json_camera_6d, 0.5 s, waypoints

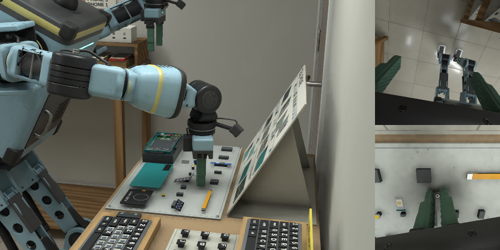R 33 133 1403, -1 96 29, 4 29 -96, 10. L -107 -265 1898, -1 96 29, -17 29 -94, 110. Base. Camera 1405, 1 -96 -29
{"right": {"position": [0.033, 0.133, 1.403], "rotation": [0.999, 0.001, 0.042, 0.040, 0.287, -0.957], "gripper": 0.010}, "left": {"position": [-0.107, -0.265, 1.898], "rotation": [0.985, 0.064, -0.161, -0.173, 0.285, -0.943], "gripper": 0.110}, "base": [0.000, 0.000, 0.000]}

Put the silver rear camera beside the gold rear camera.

{"right": {"position": [0.029, 0.101, 1.417], "rotation": [1.000, 0.006, 0.026, 0.024, 0.287, -0.958], "gripper": 0.007}, "left": {"position": [-0.107, -0.266, 1.898], "rotation": [0.985, 0.064, -0.161, -0.173, 0.285, -0.943], "gripper": 0.110}, "base": [0.000, 0.000, 0.000]}
